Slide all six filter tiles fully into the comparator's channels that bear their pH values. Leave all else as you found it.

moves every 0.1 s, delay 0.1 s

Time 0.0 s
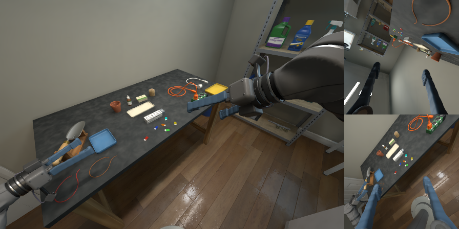C540 R527564330454573550589541522124e629558291 L411603325557507582421532552124e409634204

hold
L501499501
L503495503501501498500
L508488507503502496500e497502508
L513479512504504493500e494503514
L519469516506506489500e491504520
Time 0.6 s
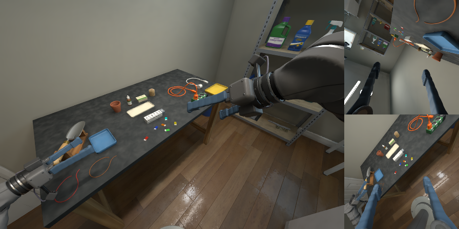C540 R527564330454573550589541522124e629558291 L412602326558505582422533553124e409634206

L525459519507508485500e489505527
L530450520508510482500e488505533
L534441520508512480500e486505540
L537434518508515477500e484503545
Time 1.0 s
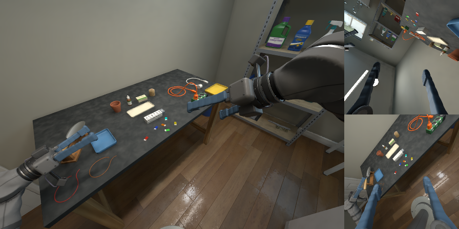C540 R527564330454573550589541522124e629558291 L421588333564489576433540563124e404636215

L538428515507517474500e483500550
L539424511504520472500e482497554
L539421508501523472500e481493558
L539421505498526472500e479488561
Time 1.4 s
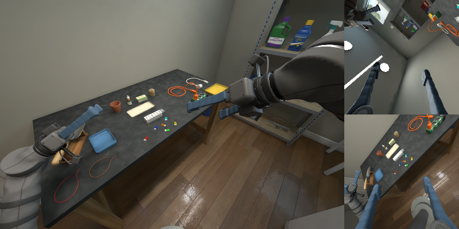C540 R527564330454573550589541522124e629558291 L434563339571462559462551577124e398636232

L538424503494529472500e479482562
L537428502489531473500e478476561
L535433504484531475500e478470559
L535440506480531478500e477465556
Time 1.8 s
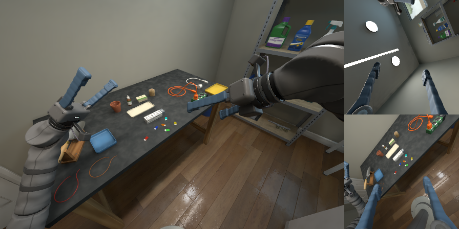C540 R527564330454573550589541522124e629558291 L448535340571441537510561579124e389630255

L535449510475530482500e477459552
L535459516471528485500e476455546
L533469522467526487500e475450540
L531480528464522490500
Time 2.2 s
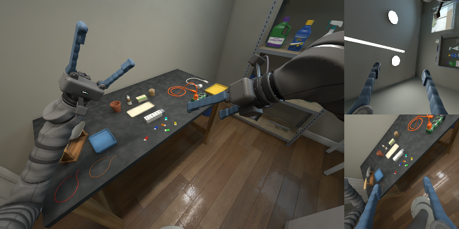C540 R527564330454573550589541522124e629558291 L461515343568433529551572547124e381616274

L527491533462518492500
L522501537461513494500
L515510540460509495500
L507518542461504496500
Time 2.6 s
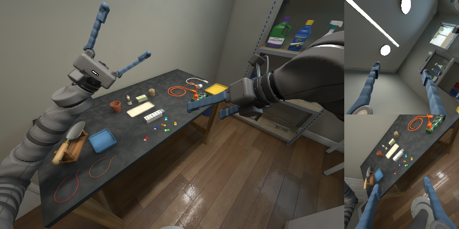C540 R527564330454573550589541522124e629558291 L472510354569440540566575498124e373597286

L498525542461500496500
L489530541463496496500
L481533538465493495500e481457492
L475534534468491495500e483461490
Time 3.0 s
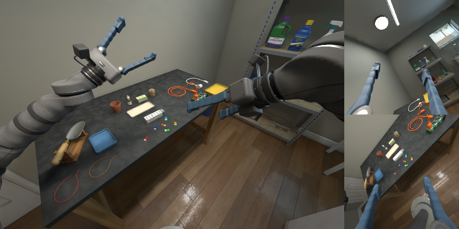C540 R527564330454573550589541522124e629558291 L473517369568460562570561463124e366580287

L471533529471490495500e485465488
L468531525474490495500e487470488
L468529520477490495500e489475488
L470525516481490495500e491479489
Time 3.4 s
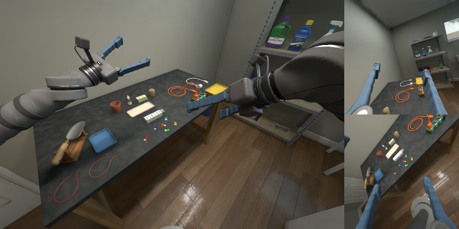C540 R527564330454573550589541522124e629558291 L463529380558482580578540452124e360568284

L474521511484491496500e493484491
L479516508488493497500e495488493
L485512505492495498500e497492495
L491507503495497499500
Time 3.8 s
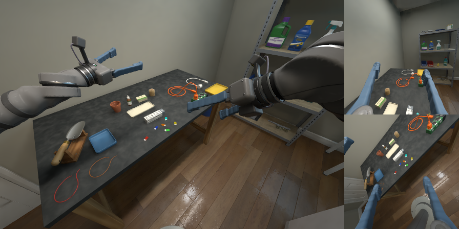C540 R527564330454573550589541522124e629558290 L453537385548497588585525454124e357562280

hold
hold
hold
hold
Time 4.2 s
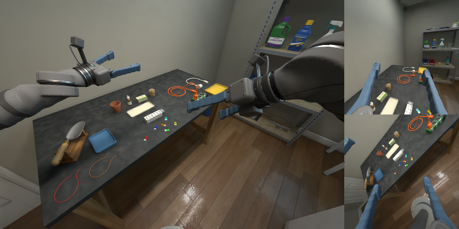C540 R527564330454573550589541522124e629558291 L451539386546500589587522455124e357561279

L501503502499499501500
L501508507497498502500
L502515515495497504500
L505524521492497506500
L509533526488496508500
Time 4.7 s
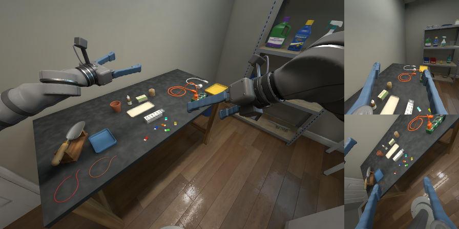C540 R527564330454573550589541522124e629558291 L451541388544504590587523456124e358561281

L514542527484497512500
L520551526481498516500e528499540
L526558521479501521500e533497544
L531562515476504524500e539494546
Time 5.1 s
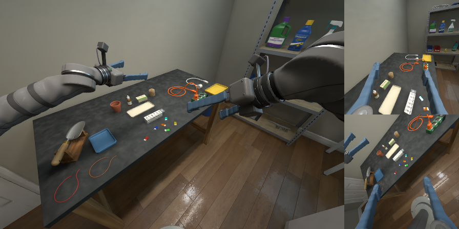C540 R527564330454573550589541522124e629558291 L456555398539525589585527455124e365561293

L531561508475507527500
L530556502474511528500
L527550495474514528500
L526541489473517527500
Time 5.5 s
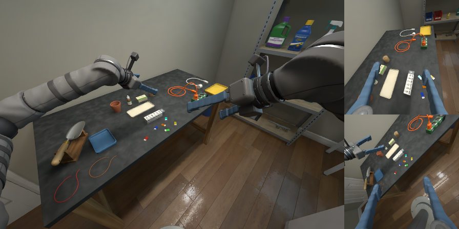C540 R527564330454573550589541522124e629558291 L467578402531561573571536440124e379557308

L526532482474520526500e550470531
L525522477475522524500e551467527
L523512474477523522500e550467522
L521503474479524519500e549469518
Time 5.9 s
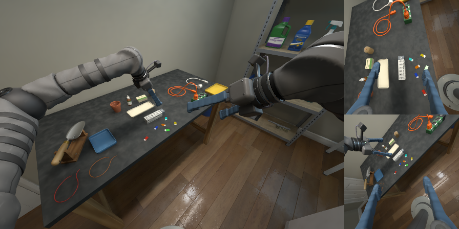C540 R527564330454573550589541522124e629558291 L476591397520588543541532415124e397548320

L519496475481524516500e547470513
L517490476483522513500e544472509
L515487479485520511500e539475506
L513486482488517508500e534479504
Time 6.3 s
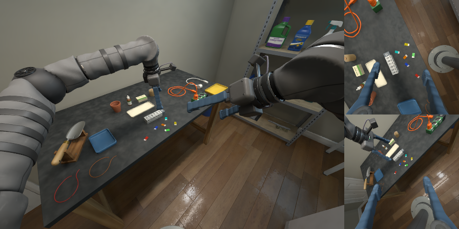C540 R527564330454573550589541522124e629558291 L483590388508598516509515401124e414537325

L511488486491514506500e527483502
L508490490493511504500e520488501
L505493493496507503500e514492500
hold
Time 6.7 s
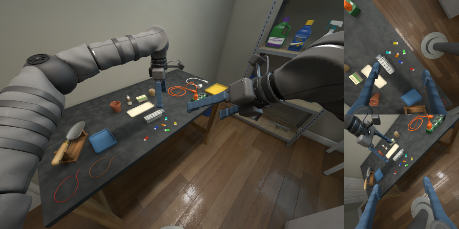C540 R527564330454573550589541522124e629558291 L487586382501600502489502401124e424531326

L501498499499501500500
hold
hold
hold
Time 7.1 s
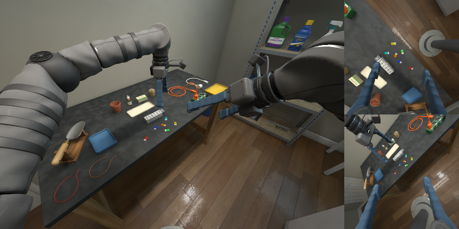C540 R527564330454573550589541522124e629558291 L488585381500600500485500401124e426530326

L501511499500499500460
L502524499500498500460
L504538499500497500460
L505546499500496500460
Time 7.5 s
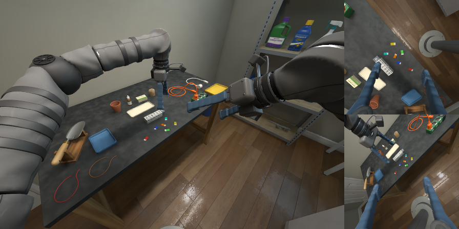C540 R527564330454573550589541522124e629558291 L488590381500600500487500401110e425532327

L505553499500496500460
L505558499500495500460
L506561499501495500460
L507561499501495500460
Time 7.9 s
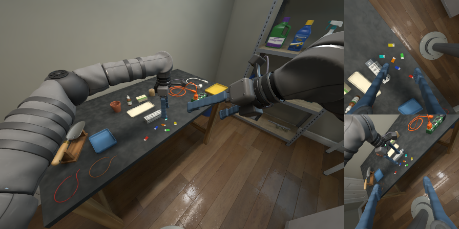C540 R527564330454573550589541522124e629558291 L490609381500600499493499400060e425542328

L506557499501495500463
L505553499500495500500e505527502
L504544499500495500500
L504536499501496500500
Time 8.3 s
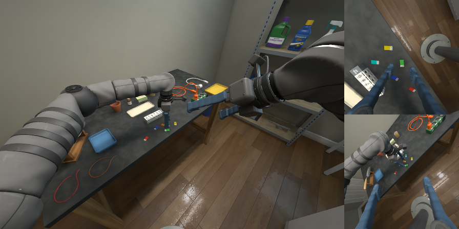C540 R527564330454573550589541522124e629558290 L492630380500600499499499400040e427554330

L503524500501496499500
L501515500
L500507500500498500500
hold
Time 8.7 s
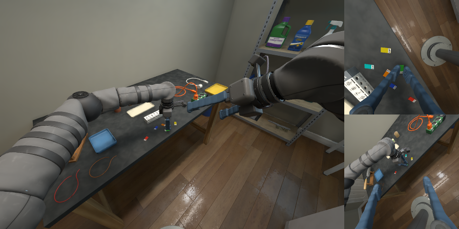C540 R527564330454573550589541522124e629558290 L493638380500600500503500400009e428559330

hold
L500500500
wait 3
L499502500
L498505500
L498507500
